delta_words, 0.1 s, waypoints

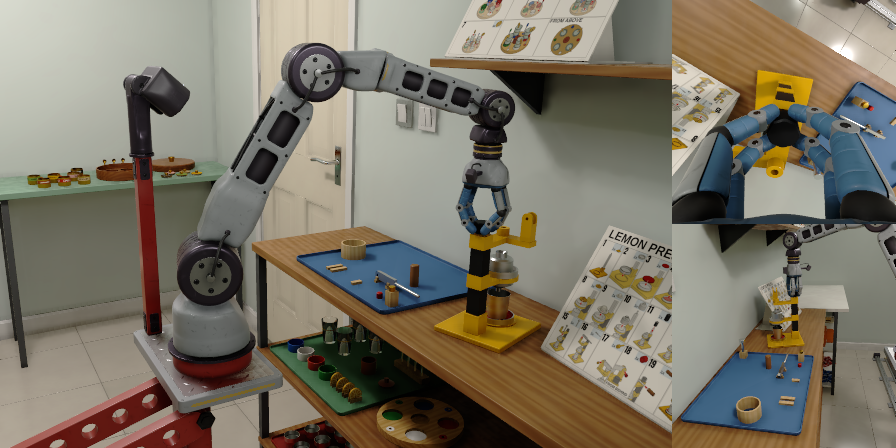R 317 372 1354, 0 100 -1, -84 0 54, 8, tips 19 -12 144, 18 13 145, -18 13 145, -18 -14 145. Base. Camera 1449, 0 26 96, 100 -1 0

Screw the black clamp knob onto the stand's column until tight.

R right 1 up 1 near 1 cw 54 tipright 1 close 8t500506498i500487495m500487494r500514495 B500500500
